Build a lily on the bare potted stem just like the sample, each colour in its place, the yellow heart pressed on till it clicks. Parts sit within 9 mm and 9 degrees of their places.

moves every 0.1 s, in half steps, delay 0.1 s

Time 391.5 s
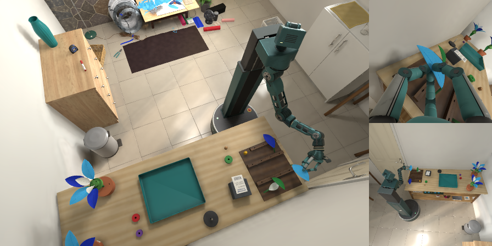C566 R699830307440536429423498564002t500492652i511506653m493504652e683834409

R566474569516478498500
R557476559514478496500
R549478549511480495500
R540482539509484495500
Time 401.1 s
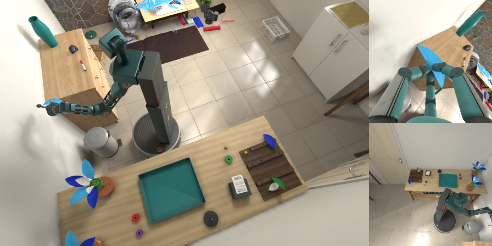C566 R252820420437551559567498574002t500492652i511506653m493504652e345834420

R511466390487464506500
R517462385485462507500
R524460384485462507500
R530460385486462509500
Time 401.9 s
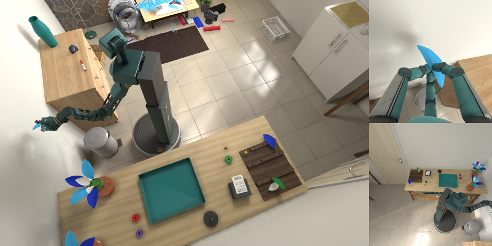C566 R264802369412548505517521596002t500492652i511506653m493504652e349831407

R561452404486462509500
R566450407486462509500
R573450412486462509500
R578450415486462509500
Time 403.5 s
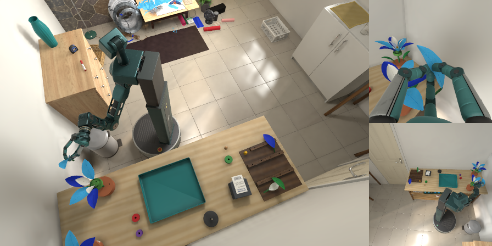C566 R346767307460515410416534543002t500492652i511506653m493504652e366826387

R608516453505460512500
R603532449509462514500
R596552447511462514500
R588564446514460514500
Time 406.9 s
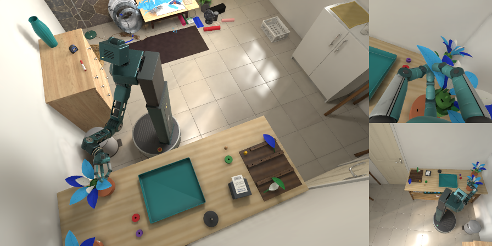C566 R379798285521517404402507480002t500492652i511506653m493504652e372828386

Rt500507496
hold
Rt500506496
Rt500507496m509495494
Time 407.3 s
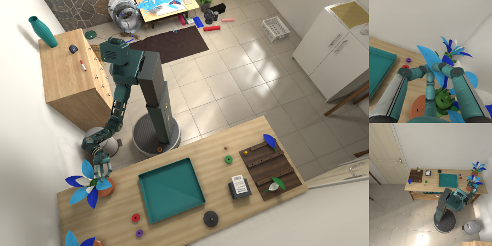C566 R379798285521517404402507480002t500492651i511506653m493504652e372828386

Rt500506496m508495494
Rm509495494
R500500502t500507497
R501498504502502500500
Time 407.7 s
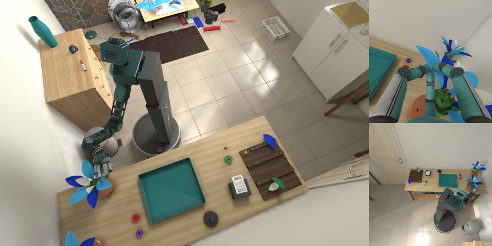C566 R379798285521517404402507480002t500492651i511506653m493504651e372828386

R501498504
Rm510494494
R500502500
R500504500
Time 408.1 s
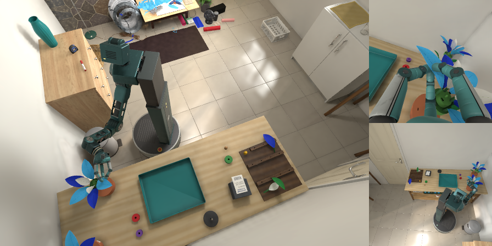C566 R380797286520518404402507481002t500492652i511506653m493504651e372829386

R500508500
R500508500
R500510498
R500514500
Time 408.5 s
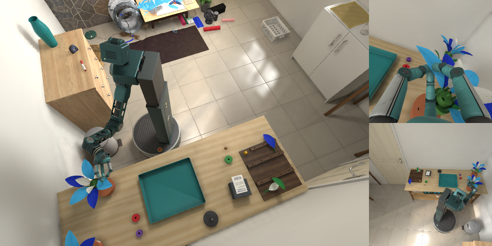C566 R380799286520518404402507481002t500492652i511506653m493504651e372829386

R498520500
R496524499
R493528498
R491530496
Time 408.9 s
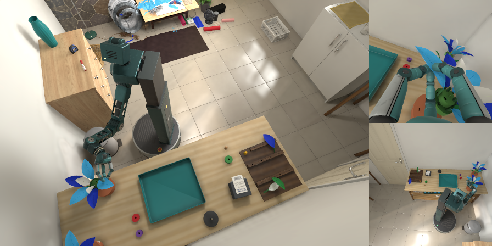C566 R381800286521516404402507480002t500492652i511506653m494503651e373831387

R488526495t500508496
R488518495
hold
hold
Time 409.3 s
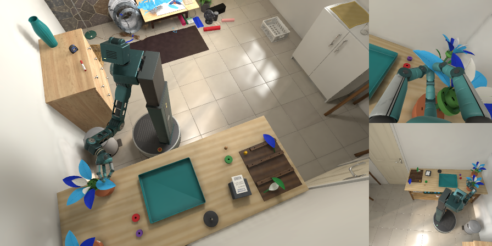C566 R381803286521517404402507480002t500492652i512507654m495503651e373831388

hold
hold
hold
hold
R493498498
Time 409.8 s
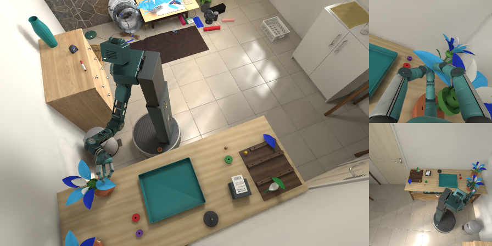C566 R380803286521517404402506480002t500492652i512507654m495503651e373831388

R496488499501500498500
R493482498
R491480498501502498500
R493478498
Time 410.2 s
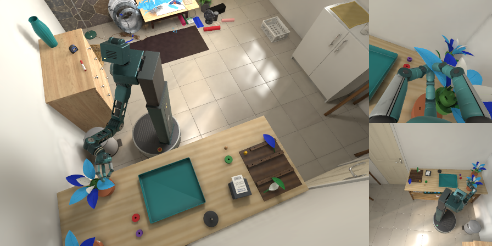C566 R380800286521517404402507480002t500492652i511506653m494503651e372829387

R498480500
R500486502500502500500
hold
R500500500500500500500
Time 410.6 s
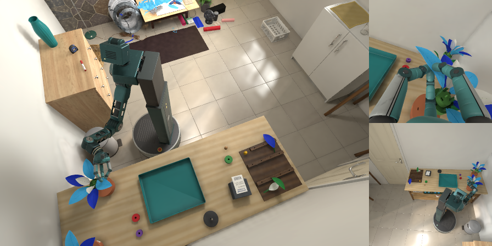C566 R379796286520517404402508481001t500492652i511506653m494503651e372828386

R500502498
hold
hold
R503502497495508497500
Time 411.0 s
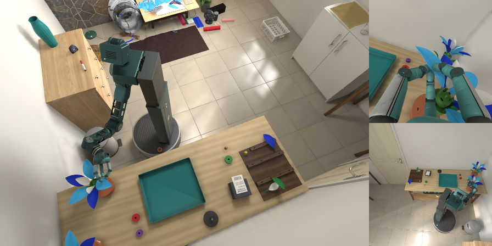C566 R379797285520517404402508481001t500492652i511506653m494503651e372828386

R505504495490514494500
R505504495493510496500
hold
R500502500
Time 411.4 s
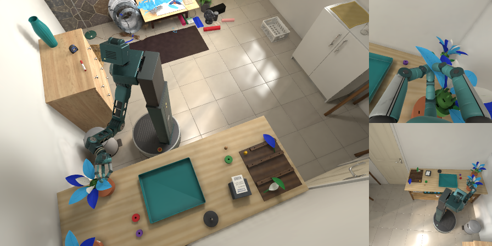C566 R380797284514513402401510487001t500493652i511506653m494503651e375831387

R500506500
R500508498
R499510496
R500510498
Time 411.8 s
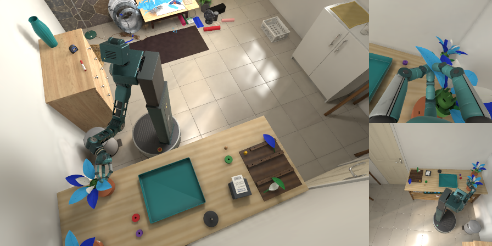C566 R380798284514513402401510487001t500493652i511506653m494503651e375832388

R500510502
hold
hold
hold
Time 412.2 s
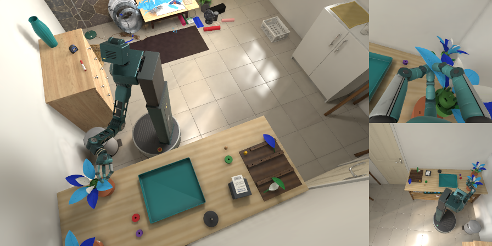C566 R380800284514512402401510487001t500492652i511506653m494503651e375832388

R498500499
R498494499
R498490500
R500486502
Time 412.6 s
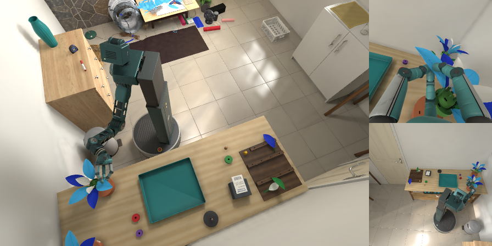C566 R380799284514513402401510487001t500492652i511506653m494503651e375832388

R500486502
R500488500
hold
hold
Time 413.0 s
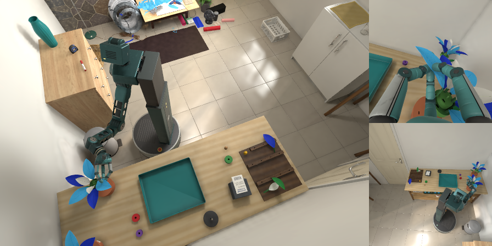C566 R380797284514513402401510487001t500493652i511506653m494503651e374831387

hold
R498504500498498499500
R498506500496496499500
hold
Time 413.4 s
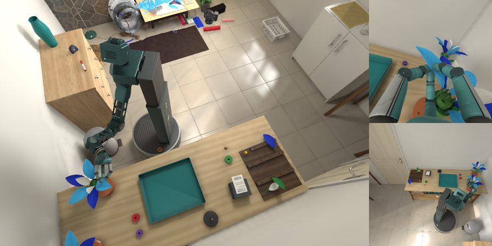C566 R380797284515512402401510486001t500493652i511506653m494503651e374831388

R500502502
R500504502
R500506500
R500508498
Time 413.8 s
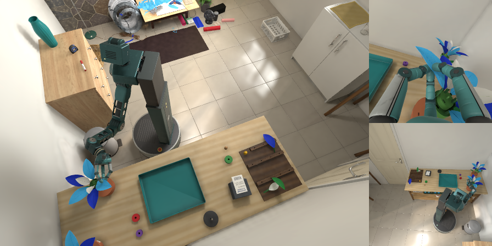C566 R380798284516511402402510485001t500493652i511506653m494503651e374832388

R500510498
R500510500
R500510500
hold
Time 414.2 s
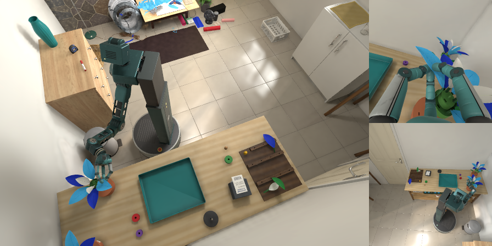C566 R379800284516511402402510485001t500493652i511506653m494503651e375832389

hold
hold
R500504502
R500508502
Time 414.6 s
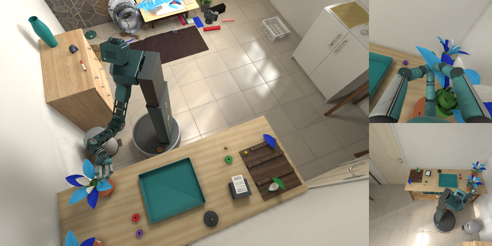C566 R379801284516511402402510485001t500493652i511506653m494503651e375833389

R500512502
R500514500
R500514500
R500510500
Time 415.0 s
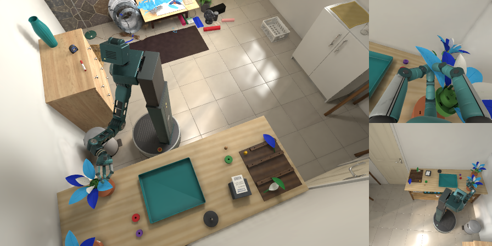C566 R379804284516511402402510485001t500493652i511506653m494503651e375834390

R500506502
hold
R500500500
hold
Rm509495495
Rt500502498i491495495m504498497
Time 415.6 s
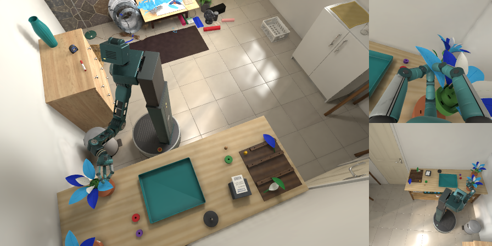C566 R379804284516511402402510485001t500493652i511506653m494503651e375834390

Rt500492500i501501498m494504500
Rt500486501i507504499m487507501
Rt500485501i508505499m486508501
Ri508505500m488507502
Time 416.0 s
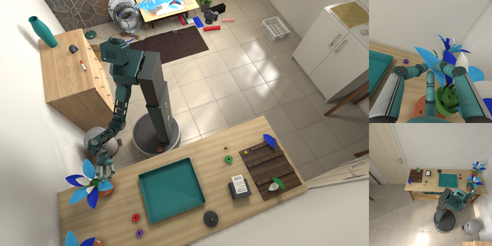C566 R379804284516511402402510485020t500481652i516509652m485509651e375834390

Rt500497500i504502500m495503501
hold
R499500504m501500500
R496498524
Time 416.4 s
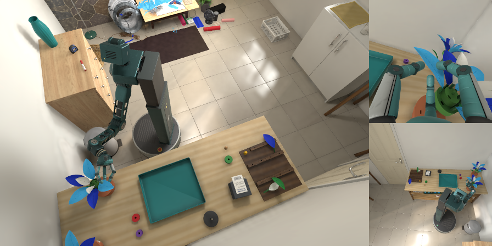C566 R379804284516511402402510485029t500477652i520511652m480512652e375834390

R491496546
R485502562500502502500
R479512571502502508500
R468528578504506516500
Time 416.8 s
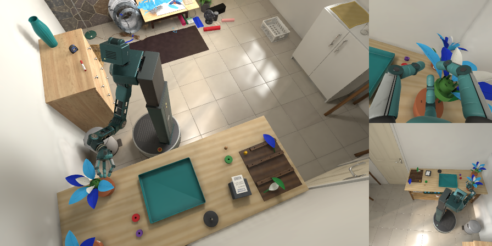C566 R376805297514512402401508486029t500477652i520511652m480511652e374840398

R457542583507510521500
R441550583516518523500
R428552580524526521500
R416550575529534515500
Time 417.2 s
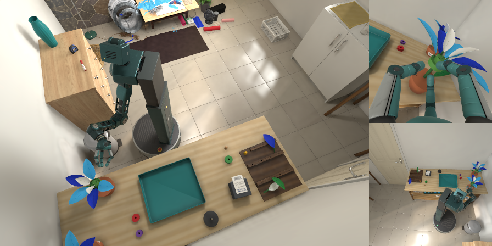C566 R364816314499524403400493499029t500477652i520511652m480511652e374846410

R409544571532540510500
R404536570533544506500
R405528572532548502500
R408522575528552497500
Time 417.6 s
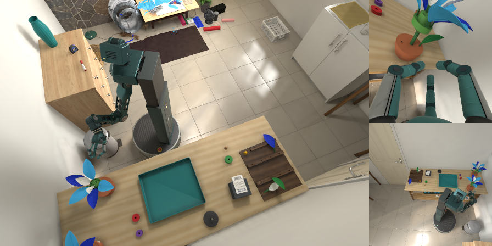C566 R343824330468544416405485528029t500477652i520511652m480511652e372848415

R411518579524554496500
R414516582521554495500
R415516586521554493500
R415514588519556493500
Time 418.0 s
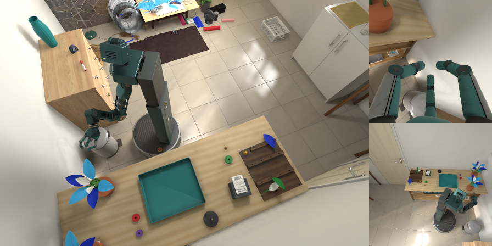C566 R323829349442558443422481560029t500477652i520511652m480511652e369847417

R415514588517558494500
R413514586515556494500
R412518584517554496500
R413520578518548497500
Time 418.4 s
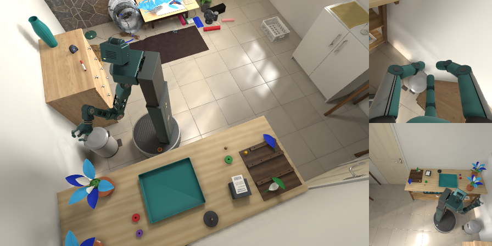C566 R304832369429566478451476584029t500477652i520511652m480511652e364846418

R413520570518542499500
R421520564518536499500
R432518557518530499500
R443514552516524500500
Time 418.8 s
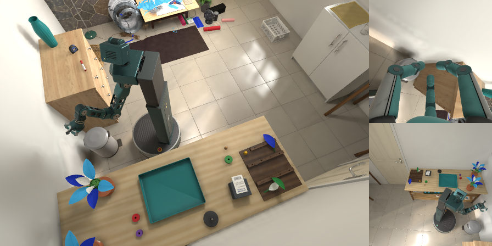C566 R287837384427568507475464590029t500477652i520511652m480511652e358843418

R454510545515520500500
R464508538513518501500
R474506529509514502500
R486502518504508501500
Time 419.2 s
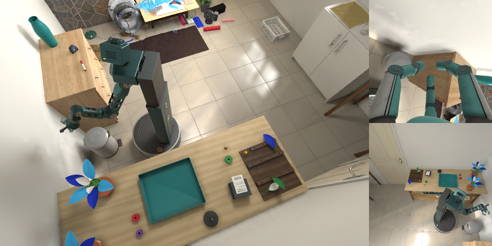C566 R279839393429567523487456589029t500477652i520511652m480511652e355841419

hold
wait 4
R500500498
hold
hold
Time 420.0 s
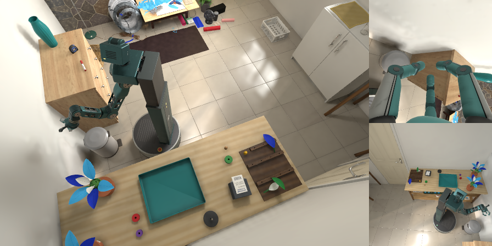C566 R278839394429566524488456589029t500477652i520511652m480511652e355841418

hold
B499500501
B496500503
R502500500 B491500505
B486500508
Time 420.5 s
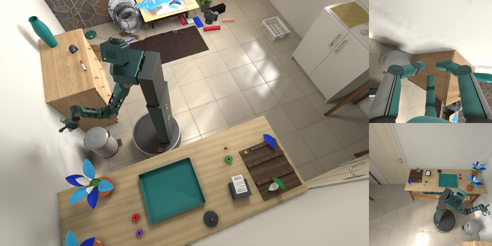C566 R280839392429567523488456589029t500477652i520511652m480511652e357841418

B481500511
B477500514
B473500516
B468499519
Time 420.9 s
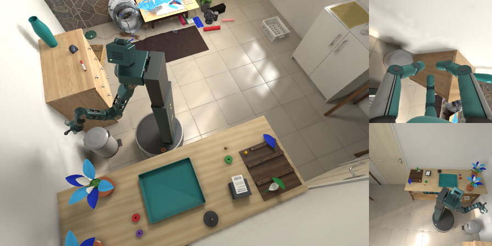C566 R291839386428567521484456588029t500477652i520511652m480511652e367841414

B464499521
B460499522
B456499523
B452499527
